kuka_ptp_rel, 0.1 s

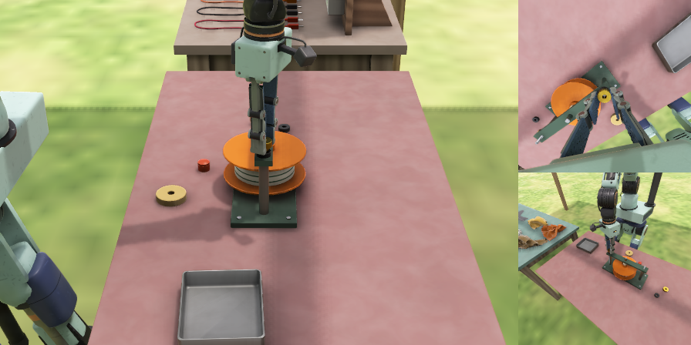R joints -15 29 4 107 -2 45 38, 474 144 162, -1 0 -100, -32 -95 0, 26. Torso joints 395. Base. Camera 570 -1074 805, -7 86 -50, 100 8 -1

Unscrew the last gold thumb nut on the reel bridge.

PTP_REL {A1 2.56, A2 0.12, A3 2.93, A4 0.07, A5 -1.57, A6 0.04, A7 -10.87}
GRIP(0.0)
